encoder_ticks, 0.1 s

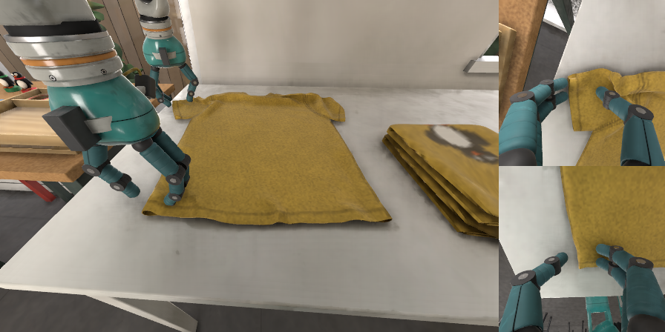R joints 103 8 -87 86 -97 77 10, 340 151 25, 0 0 -100, 1 -100 0, 42, tips 0 -30 146, 12 29 147, -12 29 146. L joints 85 39 -62 50 -110 78 -41, 670 232 28, 16 6 -99, 34 -94 0, 42, tips 0 30 145, 12 -29 146, -12 -29 147. Torso joints 446. Base. Head 3 42. Camera 188 5 213, 74 4 -67, 5 -100 0
3215,2140,1060,3031,948,2928,2163,42,0,-30,146,12,29,147,-12,29,146,3019,2491,1338,2621,798,2931,1583,42,0,30,145,12,-29,146,-12,-29,147,446,0,0,2048,2083,2527

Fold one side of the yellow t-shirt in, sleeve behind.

3213,2139,1058,3030,946,2926,2163,42,0,-30,146,12,29,147,-12,29,146,3017,2491,1337,2623,797,2929,1584,42,0,30,145,12,-29,146,-12,-28,146,446,0,0,2048,2083,2527
